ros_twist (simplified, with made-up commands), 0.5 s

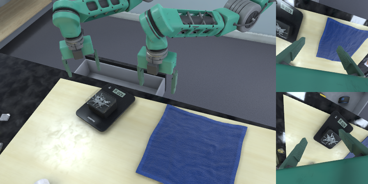R 458 -391 367, 0 0 -100, -61 79 0, 104. L 470 -78 401, 0 0 -100, 0 100 0, 104. Base. Camera 992 117 993, -59 -31 -74, -39 92 -7

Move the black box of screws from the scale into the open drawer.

right_twist: {linear: {x: 0.043, y: 0.073, z: -0.037}, angular: {x: 0.01, y: 0.00, z: 0.70}}
right_gripper: {position: 0.104}
left_twist: {linear: {x: 0.000, y: 0.000, z: 0.000}, angular: {x: 0.00, y: 0.00, z: 0.00}}
left_gripper: {position: 0.104}
cmd_vel: {linear: {x: 0.000, y: 0.000}, angular: {z: 0.000}}
